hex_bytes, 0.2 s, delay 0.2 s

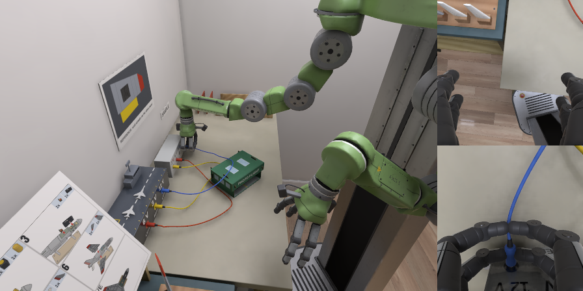R -153 701 997, 1 100 0, -15 0 -99, 0, tips 19 -8 131, 18 5 132, -18 11 130, -18 -12 130. L 160 544 398, -35 94 -3, 6 5 100, 126, tips 18 74 147, 18 -74 147, -18 -74 147, -18 74 147. Base. Camera 732, -1 57 82, 100 3 0

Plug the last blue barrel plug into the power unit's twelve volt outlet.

7C37FA7FA800800800FFF800800800800800800800800800800800800800800800800800800000800800800800800800800800800800800800800800800
